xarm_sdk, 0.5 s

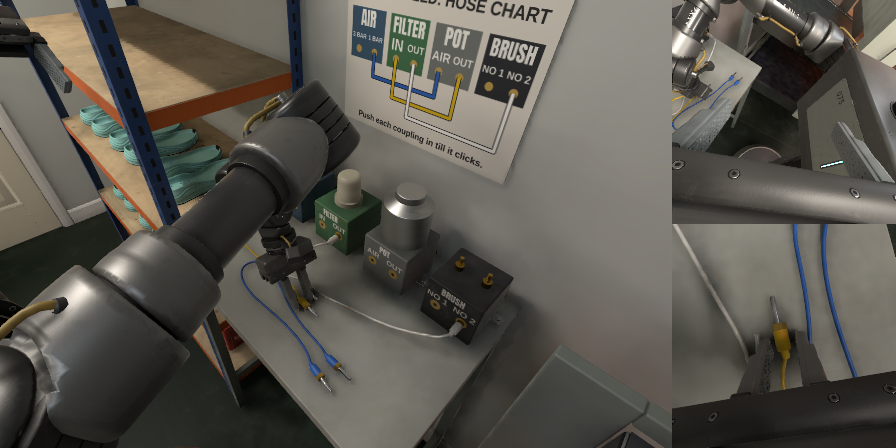R 478 -231 16, -18 -40 -90, -91 41 0, 26. L 321 76 462, -24 -83 -50, -96 13 24, 110. Camera 82 -489 631, 69 31 -66, 43 -90 2
right.set_servo_cartesian([477.5, -231.5, 15.7, 179.9, -26.0, -113.9])
right.set_gripper_position(200)
left.set_servo_cartesian([320.6, 75.7, 462.4, 153.9, -56.4, -75.7])
left.set_gripper_position(850)

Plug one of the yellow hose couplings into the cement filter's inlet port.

right.set_servo_cartesian([478.0, -231.2, 15.9, 180.1, -25.7, -113.9])
right.set_gripper_position(0)
left.set_servo_cartesian([320.8, 75.6, 462.3, 153.9, -56.4, -75.7])
